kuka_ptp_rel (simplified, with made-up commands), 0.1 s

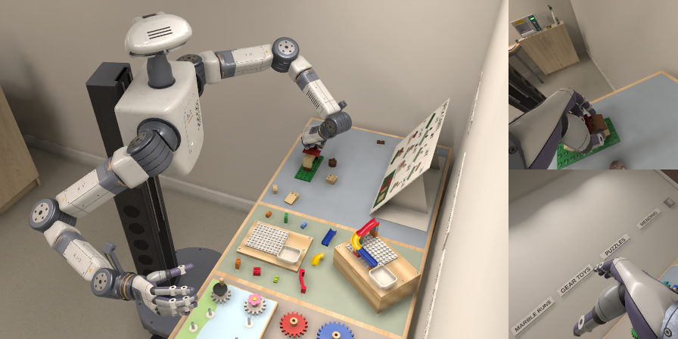R joints -61 17 65 123 6 25 130, 253 -555 328, 93 35 9, 30 -87 39, 96, tips 15 -12 123, 21 106 124, 4 106 125, -13 107 122, -28 104 102. L joints 90 31 -118 80 100 -104 -143, 498 295 81, 9 33 -94, 96 -29 -1, 21, tips 16 -22 124, 16 -72 125, 6 -44 65, -10 -41 57, -22 -40 52. Torso joints 673. Base. Camera 529 -1186 1206, -14 75 -64, 99 15 -4

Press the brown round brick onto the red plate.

L: PTP_REL {A1 0.07, A2 0.04, A3 0.03, A4 0.06, A5 0.02, A6 -0.07, A7 0.01}
L: GRIP(23.5)
L: SET_middle({middle_x 0.0, middle_y -0.5, middle_z 2.5})
L: SET_little({little_x -0.9, little_y -1.1, little_z 0.0})
